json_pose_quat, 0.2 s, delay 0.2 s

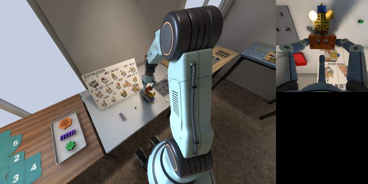R 406 -194 895, 5 -1 -100, 52 85 2, 66, tips 0 -44 146, 38 25 146, -28 16 145. Base. Head -36 51. Camera 36 165 1463, 51 -37 -78, -59 -81 0
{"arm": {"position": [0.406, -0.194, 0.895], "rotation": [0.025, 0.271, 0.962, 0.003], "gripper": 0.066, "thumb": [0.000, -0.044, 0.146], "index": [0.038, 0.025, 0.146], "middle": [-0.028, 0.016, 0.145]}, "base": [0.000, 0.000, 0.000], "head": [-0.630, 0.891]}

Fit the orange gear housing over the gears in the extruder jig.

{"arm": {"gripper": 0.056, "thumb": [0.000, -0.040, 0.146], "index": [0.035, 0.017, 0.146], "middle": [-0.034, 0.019, 0.146]}, "head": [-0.628, 0.891]}
